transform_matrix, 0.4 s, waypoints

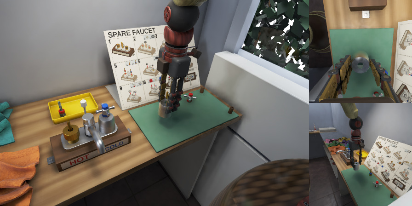R 526 90 968, 2 0 -100, 94 35 2, 47. Camera 57 256 1350, 76 -20 -62, -19 -98 9
matrix: -0.353 0.935 0.016 0.526 0.936 0.353 0.002 0.090 -0.004 0.016 -1.000 0.968; gripper: 0.047

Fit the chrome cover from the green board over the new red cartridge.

matrix: -0.354 0.935 0.011 0.464 0.935 0.354 0.003 0.207 -0.001 0.011 -1.000 1.066; gripper: 0.041
